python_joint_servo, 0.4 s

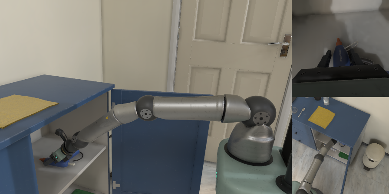R joints -8 89 -6 40 -136 -1 -36, 892 74 458, 77 4 -64, 5 -100 0, 55. Torso joints 277. Base. Camera 192 777 1099, 29 -90 -32, -95 -32 4
arm.servo_j([-0.134, 1.551, -0.112, 0.703, -2.372, -0.021, -0.629])
arm.gripper.move(0.055)
torso.move(0.277)
base.move(0.000, 0.000, 0.000)

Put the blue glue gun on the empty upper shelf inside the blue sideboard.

arm.servo_j([-0.019, 1.386, 0.155, 1.004, -2.517, 0.156, -0.735])
